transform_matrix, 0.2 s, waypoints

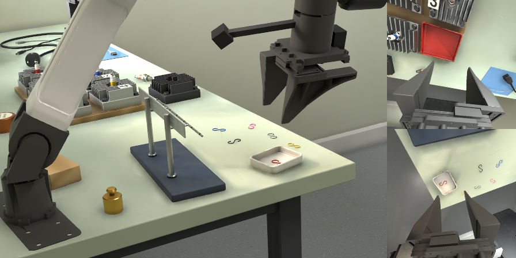R 417 -387 90, 2 21 -98, 19 96 21, 56. L 398 296 113, -3 1 -100, 4 100 1, 75. Camera -146 -1094 383, 48 81 -33, 84 -53 -7
right matrix: -0.982 0.187 0.015 0.417 0.186 0.960 0.210 -0.387 0.025 0.210 -0.977 0.090; gripper: 0.056
left matrix: -0.999 0.038 -0.029 0.398 0.038 0.999 0.013 0.296 0.030 0.012 -0.999 0.113; gripper: 0.075

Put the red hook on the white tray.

right matrix: -0.982 0.187 0.013 0.416 0.186 0.960 0.211 -0.387 0.027 0.210 -0.977 0.096; gripper: 0.055
